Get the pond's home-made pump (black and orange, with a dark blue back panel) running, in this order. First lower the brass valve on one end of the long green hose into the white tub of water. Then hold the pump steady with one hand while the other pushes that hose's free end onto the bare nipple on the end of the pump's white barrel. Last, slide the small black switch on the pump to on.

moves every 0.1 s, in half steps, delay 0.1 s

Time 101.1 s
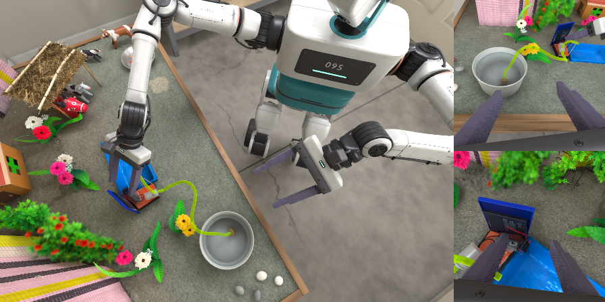C568 R415680290466578447416500554070e453604396 L524649283425561474450473582090e649618300

R492516488
R492514491
R494508495
R494502500
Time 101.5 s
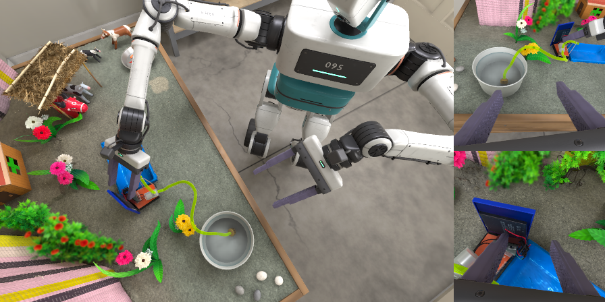C568 R414683288466578447416500554070e453605393 L524649283425561474450473582090e649618300

R495500503
R493500505
R493500505
R493500505
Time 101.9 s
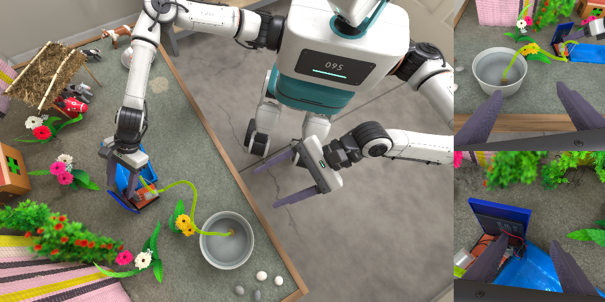C568 R412683289466578447416500554070e453605393 L524649283425561474450473582090e649618300

R495500503
R495500503
R495502503
hold
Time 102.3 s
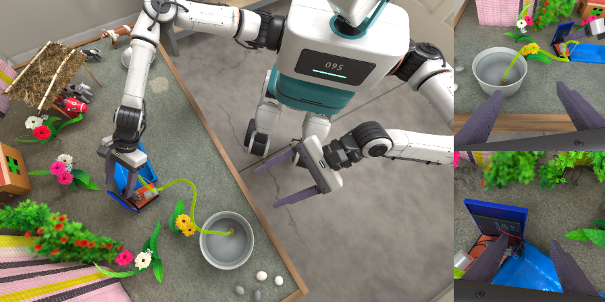C568 R412683289466578447416500553070e453606394 L525649283425561474450473582090e649618300

hold
hold
hold
R506494502
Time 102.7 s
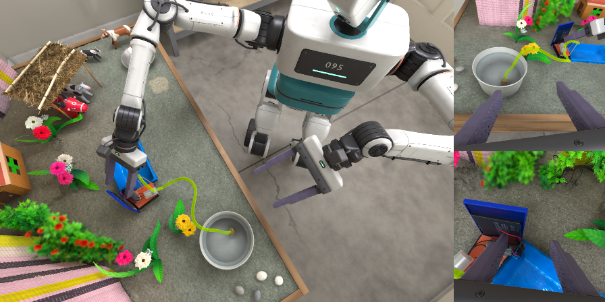C568 R412683289467578446415500553070e453606394 L525649283425561474450473582090e649618300

R513484503502500501540
R518468510
R520452520
R526432525
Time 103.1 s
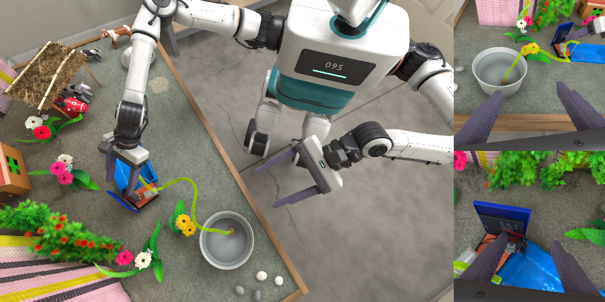C568 R414678291466578447415499553084e453604396 L524649283425561475450473582090e649618300

R531416525
R533406523
R534406525
R534406525e508484534
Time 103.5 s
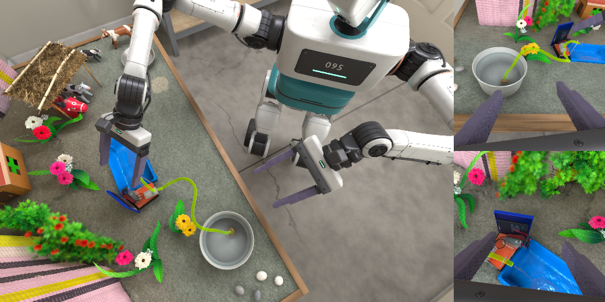C568 R421659297466577447415500553110e454599405 L524649283425561475450473582090e649618300

R533412523e507486528
R519448514e507488514
R507482504e505492504
Re501498498
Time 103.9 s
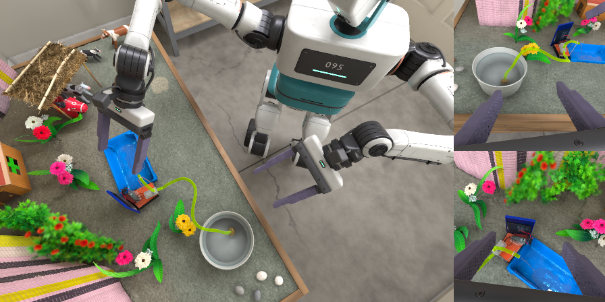C568 R426645301466578447415500553110e456596411 L525649283425561474450473582090e649618300

hold
hold
hold
hold
